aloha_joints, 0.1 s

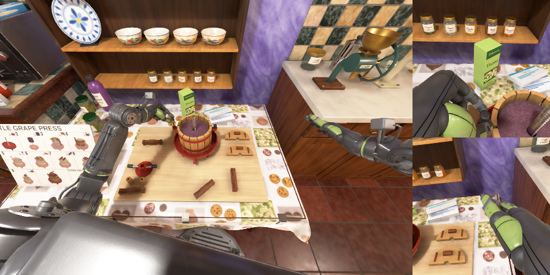R joints 67 83 -76 120 -99 30 -121, 460 -241 285, 7 67 -74, 99 -10 1, 28, tips 55 104 74, 26 141 100, 5 154 102, -18 145 97, -40 123 85. L joints 13 35 1 111 40 -69 53, 528 275 214, 27 -57 -78, -90 -44 1, 4, tips 15 -33 124, 16 -58 125, 7 -45 63, -10 -43 56, -22 -42 51. Torso joints 447. Base. Camera 96 16 675, 61 14 -78, 22 -98 0
[0.235, 0.602, 0.009, 1.945, 0.705, -1.213, 0.927, 0.04, 0.015, -0.033, 0.124, 0.016, -0.058, 0.125, 0.007, -0.045, 0.063, -0.010, -0.043, 0.056, -0.022, -0.042, 0.051, 1.171, 1.446, -1.319, 2.099, -1.733, 0.528, -2.106, 0.30, 0.055, 0.104, 0.074, 0.026, 0.141, 0.100, 0.005, 0.154, 0.102, -0.018, 0.145, 0.097, -0.040, 0.123, 0.085, 0.447, 0.000, 0.000, 0.000]

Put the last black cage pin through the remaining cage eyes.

[0.224, 0.599, 0.008, 1.937, 0.701, -1.199, 0.919, 0.00, 0.016, -0.045, 0.119, 0.018, -0.047, 0.121, 0.007, -0.044, 0.063, -0.010, -0.043, 0.056, -0.021, -0.041, 0.051, 1.171, 1.446, -1.319, 2.099, -1.733, 0.528, -2.106, 0.30, 0.055, 0.104, 0.074, 0.026, 0.144, 0.096, 0.005, 0.154, 0.102, -0.018, 0.144, 0.098, -0.040, 0.123, 0.085, 0.447, 0.000, 0.000, 0.000]
